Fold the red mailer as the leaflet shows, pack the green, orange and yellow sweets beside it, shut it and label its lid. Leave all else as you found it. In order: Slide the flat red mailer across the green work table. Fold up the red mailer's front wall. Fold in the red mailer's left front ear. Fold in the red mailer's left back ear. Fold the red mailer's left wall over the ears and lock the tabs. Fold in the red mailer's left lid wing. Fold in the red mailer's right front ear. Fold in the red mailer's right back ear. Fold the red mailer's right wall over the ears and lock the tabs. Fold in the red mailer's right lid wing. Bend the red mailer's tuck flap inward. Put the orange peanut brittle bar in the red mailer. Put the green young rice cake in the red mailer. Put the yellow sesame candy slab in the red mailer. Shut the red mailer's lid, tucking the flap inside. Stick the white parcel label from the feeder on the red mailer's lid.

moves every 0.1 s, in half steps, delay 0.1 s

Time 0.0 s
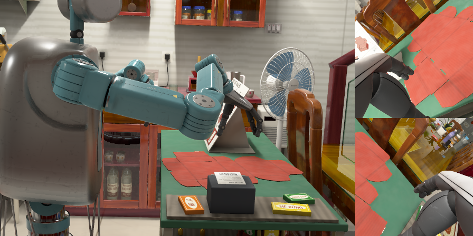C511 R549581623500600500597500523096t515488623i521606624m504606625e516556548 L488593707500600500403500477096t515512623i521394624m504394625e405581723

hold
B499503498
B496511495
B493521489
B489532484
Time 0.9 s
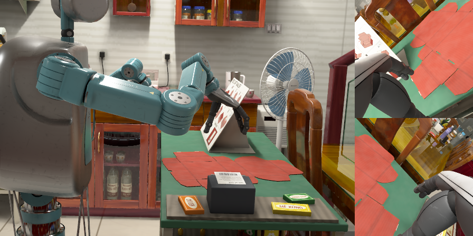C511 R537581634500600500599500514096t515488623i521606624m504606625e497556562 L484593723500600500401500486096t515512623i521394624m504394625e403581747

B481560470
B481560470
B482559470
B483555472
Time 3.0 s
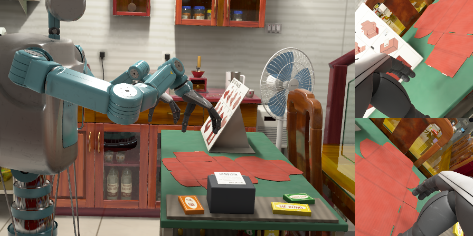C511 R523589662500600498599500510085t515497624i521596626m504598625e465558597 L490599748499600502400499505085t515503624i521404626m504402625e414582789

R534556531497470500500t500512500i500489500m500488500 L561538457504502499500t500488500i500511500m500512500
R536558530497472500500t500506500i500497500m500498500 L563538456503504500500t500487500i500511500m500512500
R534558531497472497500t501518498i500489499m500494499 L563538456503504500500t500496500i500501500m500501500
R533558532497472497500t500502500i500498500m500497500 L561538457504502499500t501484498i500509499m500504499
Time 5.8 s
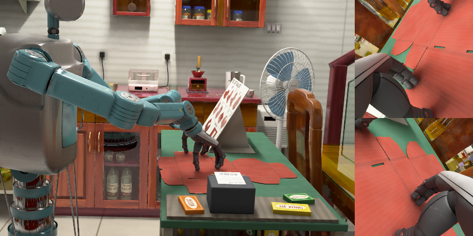C511 R529624676503600492592500538061t515510625i521588625m504584625e464565611 L521624727503600508404500529050t515486624i521422625m504421625e437590768

R493516498i501492500 L497480500i502496501
R496522498i501492500 L492458494497500500500t501500500
R494522497t500504500i500496500m500499500 L460456472481500488500i500500499
Rt500509500i500495500m500498500 L421474447464498479500i499502499
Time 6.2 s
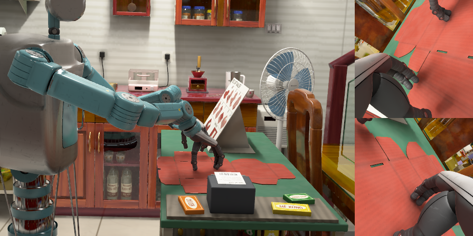C511 R530624676503600492593500538064t516506624i521586625m504584625e464565611 L519618726503600506405501530051t514486624i523419626m504421625e437589769

L402482435456498473500
Ri500495501 L398484431452498471500i499501500
Rt500508500 L398486431452498471500
L401492434453498473500
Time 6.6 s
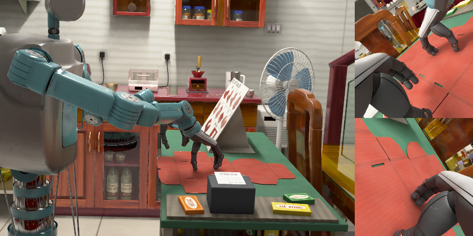C511 R529624676503600492593500538061t515509624i520587625m504582625e464565611 L496613709526592471408533522050t515486624i521421625m504421625e408599773

Rt500506500m500501500 L419508442456498473500
Rt500504500i501495500 L444530451461496473500
L473550465471496478500
Rt500502500i501496500 L494558479481496482500
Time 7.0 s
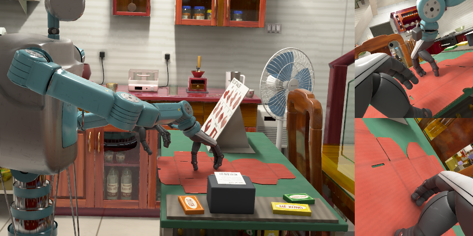C511 R529624676503600492593500538059t515511624i520587625m504583625e464565611 L484618698543574449416554508050t515486624i521421625m504421625e383604763

Rt500501500m500501500 L502540490491498490500
Rm500499500
hold
L503502500499500501500
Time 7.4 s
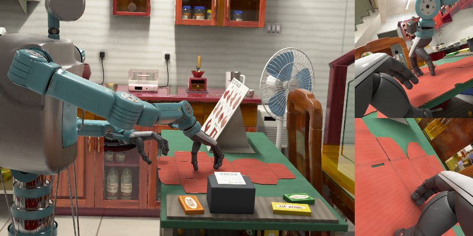C511 R529624676503600492593500538059t515510624i520587625m504583625e464565611 L484622696547570446419558505050t515486624i521421625m504421625e380604760

hold
hold
Ri501497500
hold
hold
Rt500500501 L503502500
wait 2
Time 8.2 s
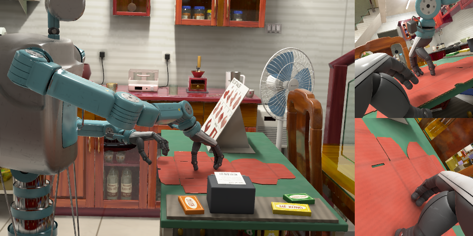C511 R529624676503600492593501538059t515511624i520587625m504582625e464565611 L485622696547569445419558504050t515486624i521421625m504421625e381604760

hold
L519514491
R496520496 L533524483
L540518487
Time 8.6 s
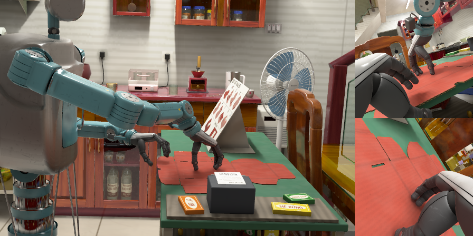C511 R529624676502600491593501538059t515511625i520587625m504582625e464565611 L487624695547569445419558504050t515486624i521421625m504421625e382605760

R497518494 L535506497
L523490501
L511474500501500501500
R496518496 L514460501505496512500
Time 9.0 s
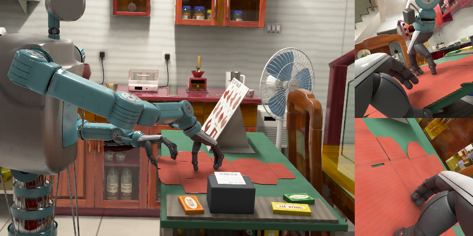C511 R529624676502600491593501538059t515511625i520587625m504582625e464565611 L493623694546570446418558505051t515487624i521421625m504421625e389607758

L525450501509494524500t500498500
L538450500510494532500
L548456502510496534500t500494500
L557466502509496533500t501492500
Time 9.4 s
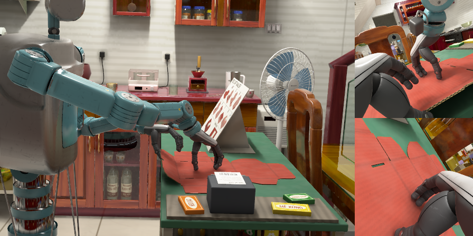C511 R529624676502600491593501538058t515511625i520588625m504582625e464565611 L498615694535580451409542504055t515491624i521421625m504421625e398608757

L562476503507494529500t501491500
L564490504506492524500t501490500
L565502505503490521500t501490500
L563514507502490520500t500490500
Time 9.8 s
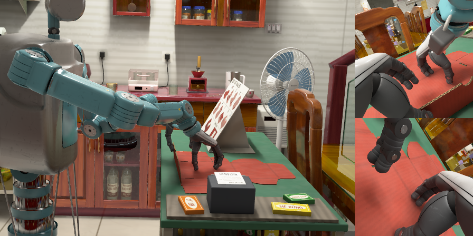C511 R529624676502600491593501538058t515511625i520588625m504582625e464565611 L509611695520588456403523501053t515489624i521421625m504421625e418607753

L552520506501492516500t500490500
L506506503500494497500
L456492505500494476500
L431502517499492463500t500492499
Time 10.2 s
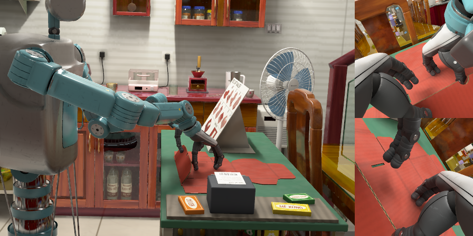C511 R529624676502600491593501538059t515511625i520587625m504582625e464565611 L514613696519588457402519496048t515484625i521421625m504421625e426605750

L432520533497488462500t500495499
L451532550497488467500t498498499
L473534565498490474500t498501500
L489528573499492484500t498503500
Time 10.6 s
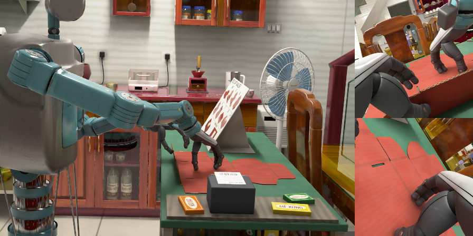C511 R529624676502600491593501538058t515511625i520588625m504582625e464565611 L502617706545579459411545488043t516479624i521421625m504421625e396609755

L499518569499496493500t498504500
L521500540501502504500t499505500
L546484506501506516500t500504500
L560480485502506523500
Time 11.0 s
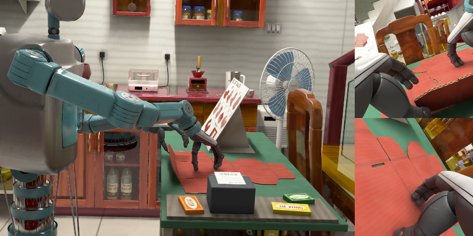C511 R529624676502600491593501538058t515511625i520588625m504582625e464565611 L505618715546579459411545487048t515484624i521421625m504421625e395606762

L560482477503504527500t501501500
L554488467502500528500
L544492456502498528500
L529494446500498524500
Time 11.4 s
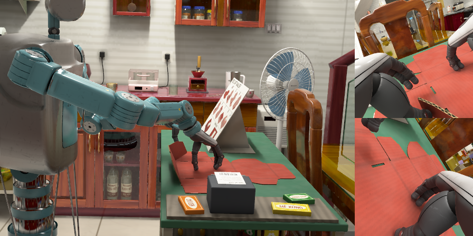C511 R529624676502600491593501538059t515511625i520588625m504582625e464565611 L516615710529587459404527489052t515487624i521421625m504421625e416604762

L514496444501498518500t501498501
L504498463
L502500487500498503500t502497501
L501502499t502498500
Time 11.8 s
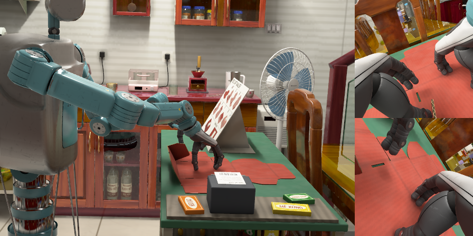C511 R529624676502600491593501538059t515511625i520588625m504582625e464565611 L518614701519589460402516489050t514486625i521421625m504421625e427603753

hold
hold
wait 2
L500502500t501501500
hold
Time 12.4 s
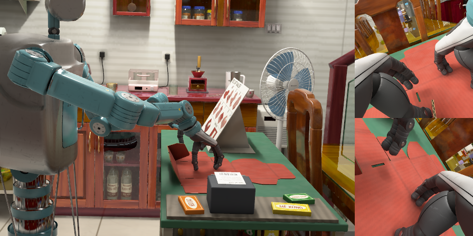C511 R529624676502600491593501538059t515511625i520587625m504582625e464565611 L518614701519589460402516488049t515484625i521421625m504421625e427604753

L501502499t501501499
Lt501501499
L501502499t501501499
Lt501501500
hold
